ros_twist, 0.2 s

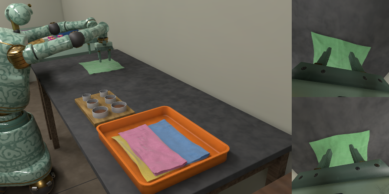R 672 -110 80, -1 0 -100, -100 3 1, 55. L 683 138 80, -2 0 -100, 100 -4 -2, 56. Base. Camera 56 -1820 606, 43 80 -41, 87 -49 -4

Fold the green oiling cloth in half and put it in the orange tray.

right_twist: {linear: {x: 0.010, y: -0.012, z: -0.073}, angular: {x: 0.00, y: 0.01, z: -0.03}}
right_gripper: {position: 0.055}
left_twist: {linear: {x: 0.020, y: -0.009, z: -0.071}, angular: {x: 0.01, y: -0.02, z: -0.03}}
left_gripper: {position: 0.056}
cmd_vel: {linear: {x: 0.000, y: 0.000}, angular: {z: 0.00}}
